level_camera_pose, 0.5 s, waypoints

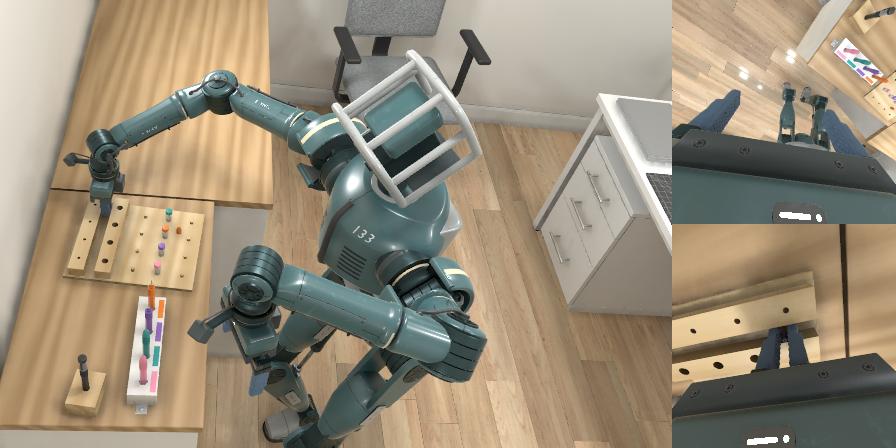R -319 1390 1257, 0 100 0, 0 0 100, 12. L 39 978 612, 0 100 0, -42 0 91, 110. Base. Camera 1428, 14 72 68, 98 -19 0
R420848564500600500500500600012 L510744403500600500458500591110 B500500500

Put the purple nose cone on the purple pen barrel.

R426831552500600500483500599000
